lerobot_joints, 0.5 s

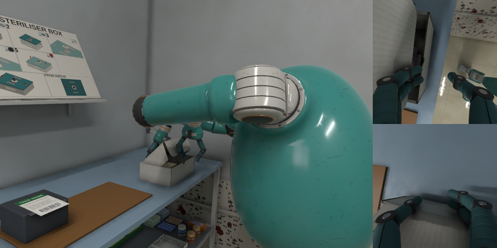R joints 61 30 -34 70 -123 80 -73, 612 -118 66, 25 29 -92, 33 -92 -20, 50, tips 0 -34 146, 12 33 147, -12 33 147. L joints 87 16 -70 92 -111 83 -76, 407 -134 117, 17 -18 -97, -97 -22 -13, 48, tips 0 34 146, 12 -32 146, -12 -30 146. Torso joints 483. Base. Camera -129 742 398, 54 -83 -14, -84 -55 5
{"right_j1.pos": 61.2, "right_j2.pos": 30.0, "right_j3.pos": -33.6, "right_j4.pos": 69.9, "right_j5.pos": -122.9, "right_j6.pos": 80.4, "right_j7.pos": -73.3, "right_grip.pos": 40, "right_thumb_x.pos": 0.0, "right_thumb_y.pos": -34.4, "right_thumb_z.pos": 145.6, "right_index_x.pos": 11.5, "right_index_y.pos": 32.7, "right_index_z.pos": 146.6, "right_middle_x.pos": -11.5, "right_middle_y.pos": 32.8, "right_middle_z.pos": 146.5, "left_j1.pos": 86.7, "left_j2.pos": 16.1, "left_j3.pos": -69.6, "left_j4.pos": 91.7, "left_j5.pos": -111.4, "left_j6.pos": 83.1, "left_j7.pos": -76.4, "left_grip.pos": 38, "left_thumb_x.pos": 0.0, "left_thumb_y.pos": 34.0, "left_thumb_z.pos": 145.6, "left_index_x.pos": 11.5, "left_index_y.pos": -32.5, "left_index_z.pos": 146.0, "left_middle_x.pos": -11.5, "left_middle_y.pos": -30.2, "left_middle_z.pos": 146.4, "t1.pos": 483.2, "forward.pos": 0.0, "left.pos": 0.0, "turn_left.pos": 0.0}

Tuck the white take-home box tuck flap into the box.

{"right_j1.pos": 61.0, "right_j2.pos": 30.0, "right_j3.pos": -33.7, "right_j4.pos": 70.2, "right_j5.pos": -123.0, "right_j6.pos": 80.4, "right_j7.pos": -73.3, "right_grip.pos": 41, "right_thumb_x.pos": 0.0, "right_thumb_y.pos": -35.4, "right_thumb_z.pos": 144.8, "right_index_x.pos": 11.5, "right_index_y.pos": 32.7, "right_index_z.pos": 146.6, "right_middle_x.pos": -11.5, "right_middle_y.pos": 33.7, "right_middle_z.pos": 146.5, "left_j1.pos": 86.4, "left_j2.pos": 16.2, "left_j3.pos": -70.7, "left_j4.pos": 91.3, "left_j5.pos": -113.2, "left_j6.pos": 81.9, "left_j7.pos": -76.7, "left_grip.pos": 41, "left_thumb_x.pos": 0.0, "left_thumb_y.pos": 34.1, "left_thumb_z.pos": 145.5, "left_index_x.pos": 11.5, "left_index_y.pos": -33.5, "left_index_z.pos": 147.0, "left_middle_x.pos": -11.5, "left_middle_y.pos": -36.1, "left_middle_z.pos": 146.4, "t1.pos": 483.1, "forward.pos": 0.1, "left.pos": 0.0, "turn_left.pos": 0.0}
